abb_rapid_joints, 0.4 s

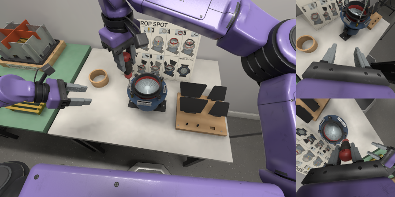R joints 111 0 96 76 65 125 163, 429 98 1102, 1 0 -100, -79 61 0, 32. L joints 60 113 109 137 121 44 -69, 385 269 964, 39 -66 -64, -86 -51 0, 56. Torso joints 716. Base. Head 4 59. Camera 116 5 1416, 52 4 -86, 8 -100 0
T_ROB_R: MoveAbsJ [111.1,0.3,96.2,76.3,65.1,125.2,162.5], vmax, fine, tool0;
T_ROB_R: g_MoveTo 32.4;
T_ROB_L: MoveAbsJ [59.5,112.6,108.9,137.4,121.1,44.2,-68.9], vmax, fine, tool0;
T_ROB_L: g_MoveTo 55.7;
Set_torso [715.8];
Set_base [0.0,0.0,0.0];
Set_head [4.5,58.9];

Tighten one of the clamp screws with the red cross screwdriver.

T_ROB_R: MoveAbsJ [111.8,-0.1,96.1,75.1,65.7,125.8,160.3], vmax, fine, tool0;
T_ROB_R: g_MoveTo 22.4;
